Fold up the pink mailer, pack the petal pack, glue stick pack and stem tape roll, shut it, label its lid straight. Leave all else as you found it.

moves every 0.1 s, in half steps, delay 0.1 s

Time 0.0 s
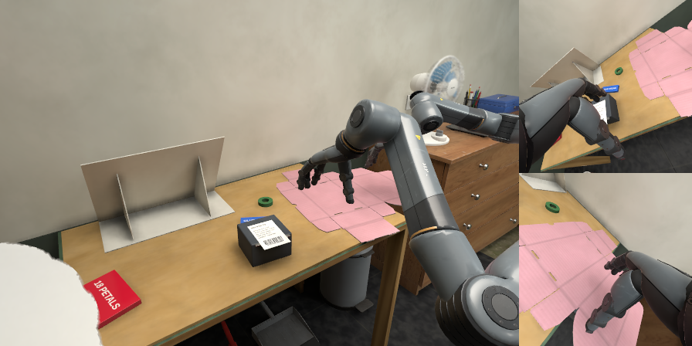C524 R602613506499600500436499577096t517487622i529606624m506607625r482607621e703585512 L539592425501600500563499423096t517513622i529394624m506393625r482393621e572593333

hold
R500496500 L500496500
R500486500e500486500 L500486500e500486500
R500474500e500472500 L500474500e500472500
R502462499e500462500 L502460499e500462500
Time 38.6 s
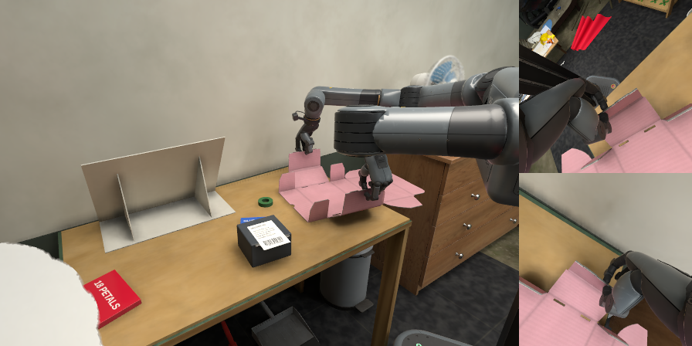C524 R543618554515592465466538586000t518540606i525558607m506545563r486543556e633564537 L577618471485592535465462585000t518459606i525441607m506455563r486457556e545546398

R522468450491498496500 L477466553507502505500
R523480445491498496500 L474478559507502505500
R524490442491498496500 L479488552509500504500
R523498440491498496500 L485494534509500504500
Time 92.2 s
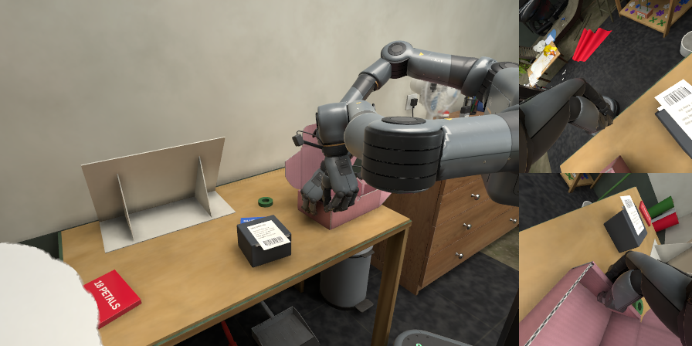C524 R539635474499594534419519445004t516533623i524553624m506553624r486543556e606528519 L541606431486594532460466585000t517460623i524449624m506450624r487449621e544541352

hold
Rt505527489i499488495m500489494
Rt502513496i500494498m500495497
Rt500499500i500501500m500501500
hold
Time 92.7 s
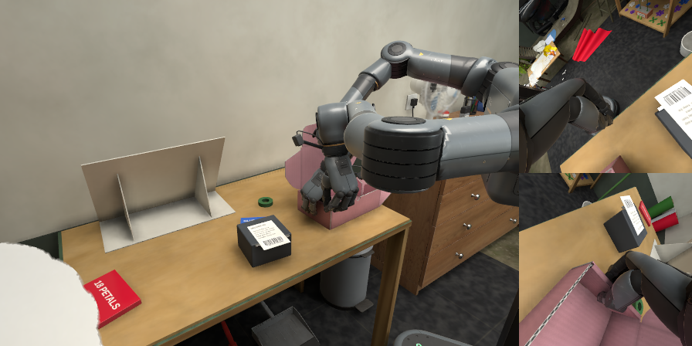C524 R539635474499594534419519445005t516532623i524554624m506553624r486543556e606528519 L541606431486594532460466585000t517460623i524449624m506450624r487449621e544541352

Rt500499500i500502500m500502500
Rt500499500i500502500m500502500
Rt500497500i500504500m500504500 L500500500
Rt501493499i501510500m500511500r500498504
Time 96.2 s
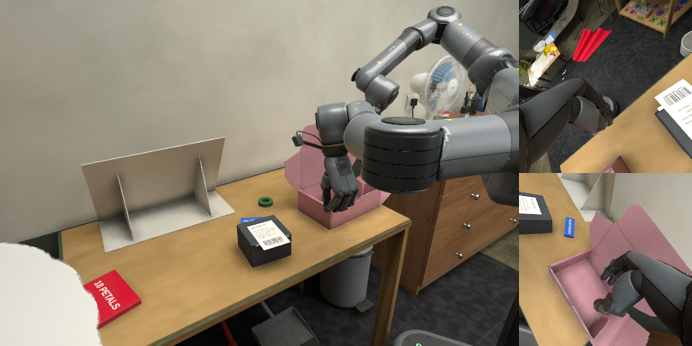C524 R570597489514598486420520557040t516519624i526575625m506575625r487540566e645504533 L541606431486594532460466585000t517460623i524449624m506450624r487449621e544541352

R554502529490574494500e533504509
R556504528492574493500e534504510
R556508528493572492500e528508509
R558514529493572492500e528512509
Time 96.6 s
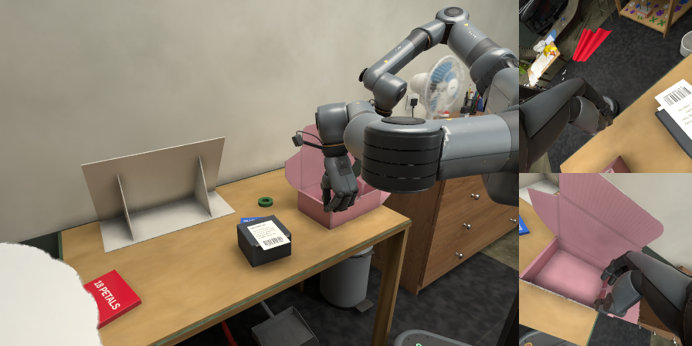C524 R582597495506596472462528588040t516519624i526575625m506575625r487540566e652505535 L541606431486594532460466585000t517460623i524449624m506450624r487449621e544541352

R568526532493570492500
R574534536495562491500e551536519
R551526524497538495500e536532514
hold
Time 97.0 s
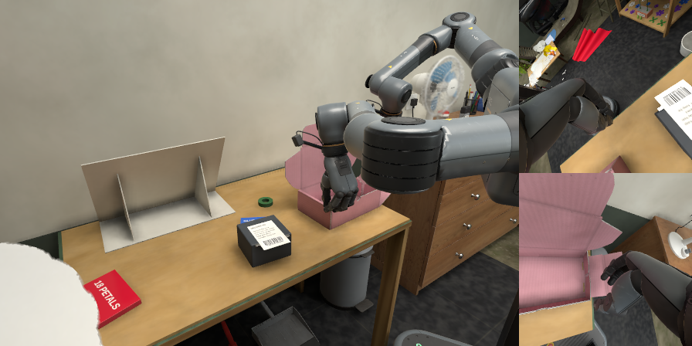C524 R596602501495594466511534593040t516519624i526575625m506575625r487540566e662510538 L541606431486594532460466585000t517460623i524449624m506450624r487449621e544541352

R500500500
hold
hold
hold
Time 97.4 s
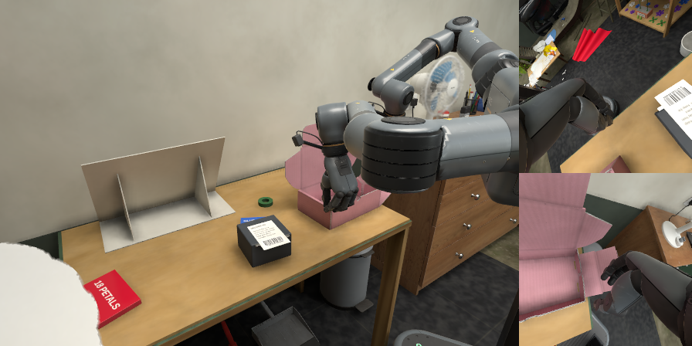C524 R598603502493594466517534592040t516519624i526575625m506575625r487540566e664511539 L541607431486594532460466585000t517460623i524449624m506450624r487449621e544541352

R501494502e497492499 L501492502e499494503
R500482500e497482499 L500482500e499482503
R499468498e497468499 L499468498e500468500
R501456497e500460500 L501456497e500458500
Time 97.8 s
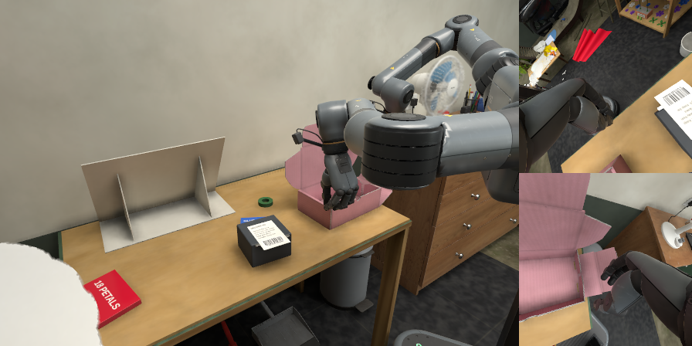C524 R598601503494594466517534592040t516519624i526575625m506575625r487540566e664507539 L541604431486594531460466585000t517460623i524449624m506450624r487449621e544537352

R502446499e502454499 L502446499e500452500
R501446502e502454499 L501446502e499450503
R501450502e500454500 L500450500e499452503
R500452500e500454500 L500454500e500454500
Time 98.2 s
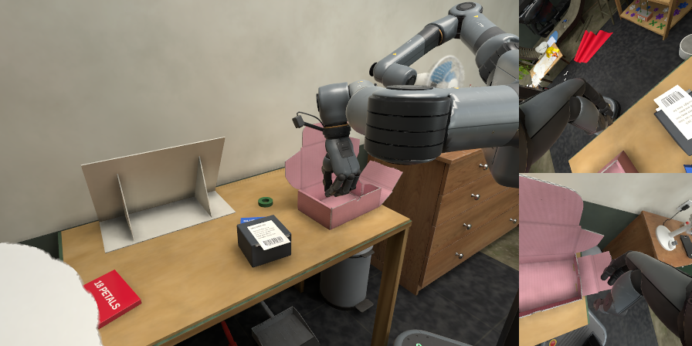C524 R598591503493594467517534592040t516519624i526575625m506575625r487540566e664500539 L541594431486594532460466585000t517460623i524449624m506450624r487449621e544529352

R500452500e500454500 L500452500e500454500
R500456500e497454499 L500454500e499454503
R500456500e496456500 L500456500e499456503
R500454500e497454499 L500454500e500454500
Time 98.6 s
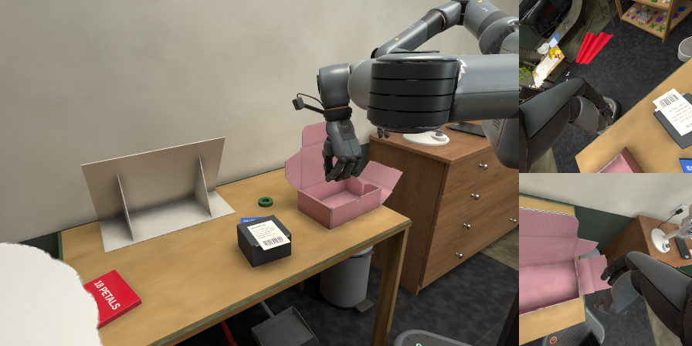C524 R598580503494594466517534592040t516519624i526575625m506575625r487540566e664490539 L541584431486594531460466585000t517460623i524449624m506450624r487449621e544519352

R500454500e497454499 L500454500e500454500
R502456499e497456499 L500456500e500454500
R502460499e496456500 L500460500e499456503
R500470500e491460501 L500470500e499464503
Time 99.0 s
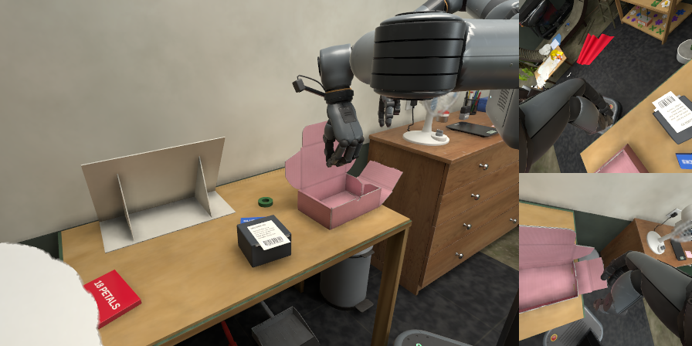C524 R598571503494594466517534592040t516519624i526575625m506575625r487540566e664480539 L541574431486594531460466585000t517460623i524449624m506450624r487449621e544509352

R500484500e493476500 L500484500e498480501
hold
hold
hold
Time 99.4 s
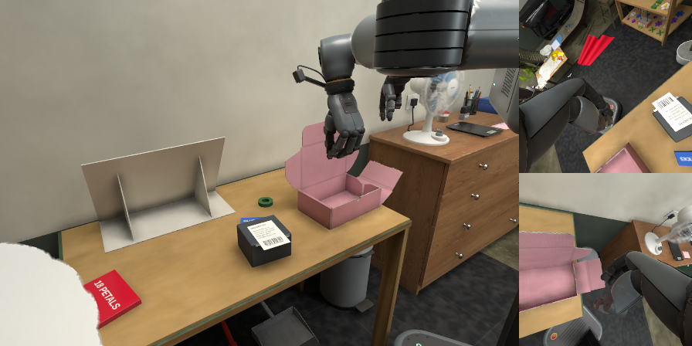C524 R598567502494594466517534592040t516519624i526575625m506575625r487540566e663474539 L541570431486594531460466585000t517460623i524449624m506450624r487449621e544504353

hold
B499500501
B495500508
B488500523
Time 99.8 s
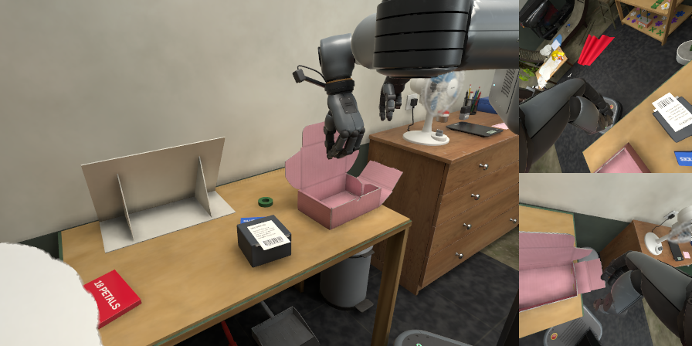C524 R598567502494594466517534592040t516519624i526575625m506575625r487540566e663474539 L541570431486594531460466585000t517460623i524449624m506450624r487449621e544504352

R501498497 L502498496 B479499540
B471498555
L506498490 B464498564
B461498568
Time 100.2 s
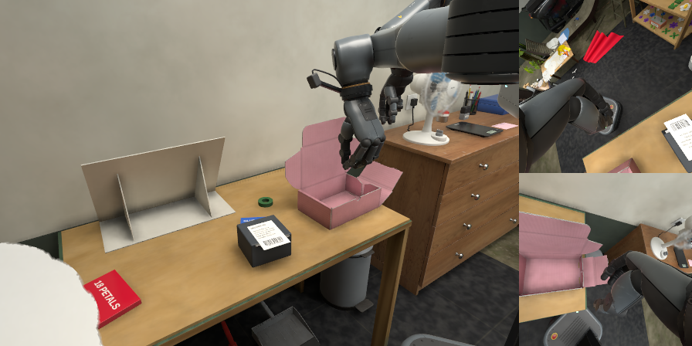C524 R596567488499594466502534594040t516519624i526575625m506575625r487540566e655474534 L550570408482594529447466578000t517460623i524449624m506450624r487449621e567504331

B460498569
L502498503 B462498568
R498502504 B465498562
B471498552
